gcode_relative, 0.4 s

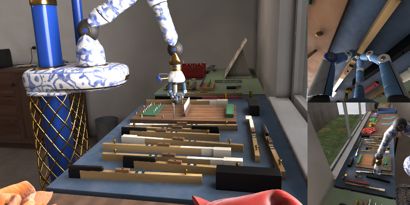R 468 65 787, 0 0 -100, -3 100 0, 7, tips 0 -15 145, 6 7 141, -5 7 141. Base. Camera 715 -1439 1137, -23 95 -23, 97 22 -5

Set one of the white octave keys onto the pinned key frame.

G91 G1 X0.4 Y0.1 Z7.4 A0.0 B0.0 C0.0 S12.6
